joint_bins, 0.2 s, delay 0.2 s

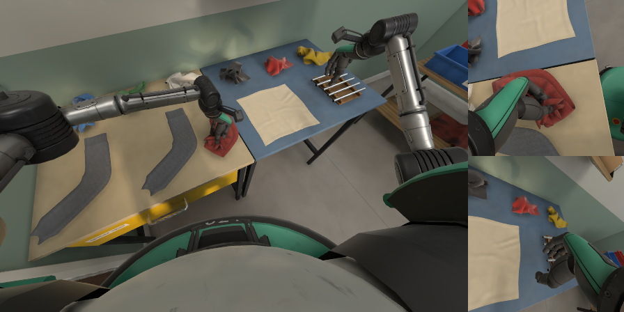R joints 34 43 -6 87 34 -78 16, 581 -437 948, 0 0 -100, 97 -25 0, 44, tips 16 17 124, 21 76 125, 4 76 125, -13 76 122, -28 78 109. L joints 77 21 -95 86 70 -69 25, 443 0 815, -33 32 -89, -64 62 46, 1, tips 15 -39 125, 22 -54 127, 4 -57 124, -13 -49 122, -27 -51 109. Torso joints 284. Base. Head -8 57. Camera 104 -9 1320, 46 -7 -88, -13 -99 1

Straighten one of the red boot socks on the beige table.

128 128 128 128 128 128 128 117 128 128 128 128 128 128 128 128 128 128 128 128 128 128 128 128 128 128 128 128 128 128 0 128 128 128 128 128 128 128 128 128 128 128 128 128 128 128 128 128 128 128 128 128
